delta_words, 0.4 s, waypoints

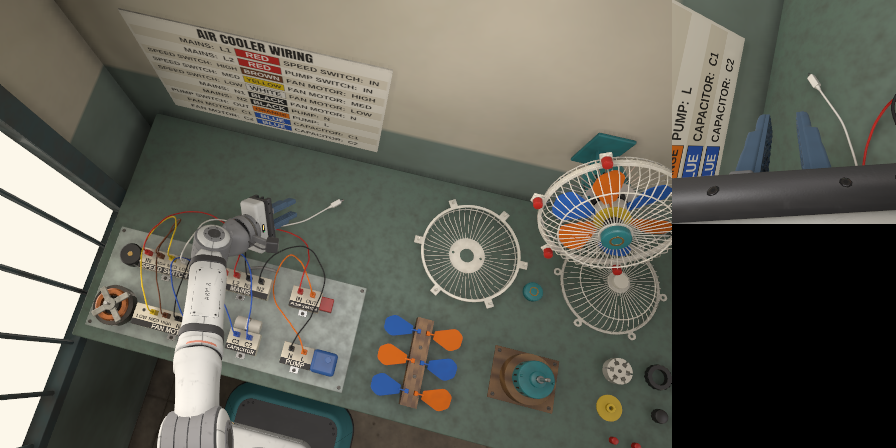R -102 1107 343, 62 58 53, 6 64 -77, 22. Base. Camera 1255, 0 96 27, 100 0 0

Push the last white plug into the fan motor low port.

R right 45 down 47 away 22 tipnear 18 ccw 10 tipright 16 B500500500
